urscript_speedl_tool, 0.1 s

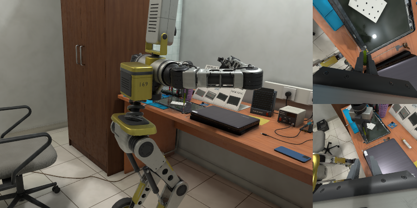R 324 323 1482, -35 71 61, 87 0 49, 30. L 209 459 1719, -1 100 1, 100 1 -1, 10. Base. Camera 1320, 1 29 96, 100 -4 0

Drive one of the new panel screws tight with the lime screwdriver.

speedl(in_tool([0.000, 0.000, 0.000, 0.00, 0.00, 0.00]), a=5) # right
rq_move(186) # right
speedl(in_tool([0.004, 0.006, 0.000, 0.01, -0.01, 2.25]), a=5) # left
rq_move(255) # left
set_base([0.000, 0.000, 0.00])
